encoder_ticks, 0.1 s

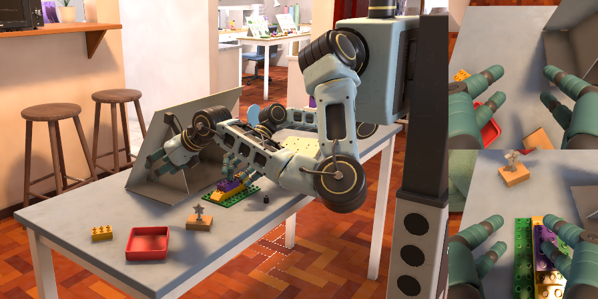R joints 20 5 -55 97 46 -60 53, 376 188 871, 2 78 -63, 100 -1 1, 44, tips 19 -30 131, 19 30 131, -19 31 131, -19 -29 131. L joints -34 29 32 135 41 -59 91, 447 401 947, 75 1 -66, 1 -100 -1, 44, tips 19 30 131, 19 -30 131, -19 -30 131, -19 30 132. Torso joints 734. Base. Camera -325 1104 1353, 60 -73 -33, -78 -63 -1
2275,2101,1418,3147,2573,1371,2652,44,19,-30,131,19,30,131,-19,31,131,-19,-29,131,1659,2373,2415,3585,2513,1380,3079,44,19,30,131,19,-30,131,-19,-30,131,-19,30,132,734,0,0,2048

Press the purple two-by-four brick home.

2311,2088,1440,3154,2596,1329,2671,44,19,-30,131,19,30,131,-19,30,132,-19,-30,131,1657,2371,2419,3589,2514,1378,3079,44,19,30,131,19,-30,131,-19,-30,131,-19,30,132,734,0,0,2048
